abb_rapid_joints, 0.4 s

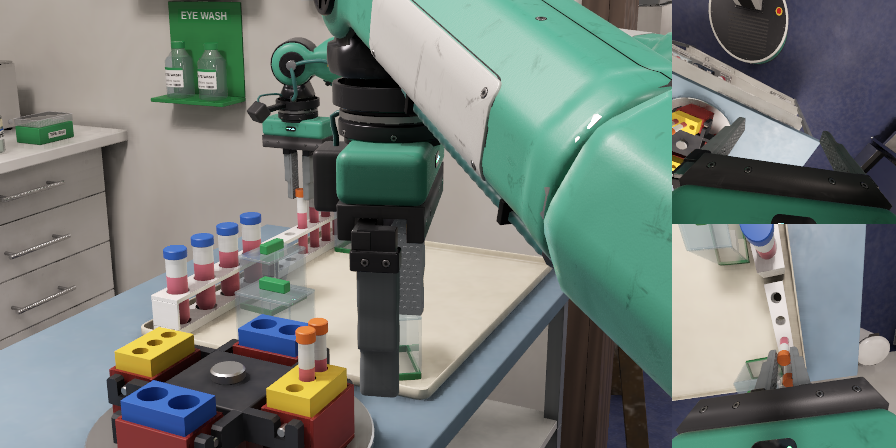R joints 93 60 -95 65 -88 88 -68, 659 -577 981, -1 0 -100, 96 -30 -1, 18. L joints 107 75 -80 133 -69 105 -118, 379 327 1133, 0 0 -100, 0 100 0, 110. Torso joints 638. Base. Camera 306 843 1354, 20 -94 -28, -98 -20 -2
T_ROB_R: MoveAbsJ [92.5,60.0,-95.4,64.9,-87.6,87.9,-68.1], vmax, fine, tool0;
T_ROB_R: g_MoveTo 18.1;
T_ROB_L: MoveAbsJ [106.7,74.5,-80.4,132.8,-68.8,105.4,-118.4], vmax, fine, tool0;
T_ROB_L: g_MoveTo 110.0;
Set_torso [638.3];
Set_base [0.0,0.0,0.0];

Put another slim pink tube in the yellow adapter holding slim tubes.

T_ROB_R: MoveAbsJ [96.0,59.9,-94.3,64.7,-87.9,92.4,-68.1], vmax, fine, tool0;
T_ROB_R: g_MoveTo 0.2;
T_ROB_L: MoveAbsJ [106.7,74.5,-80.4,132.9,-68.8,105.4,-118.4], vmax, fine, tool0;
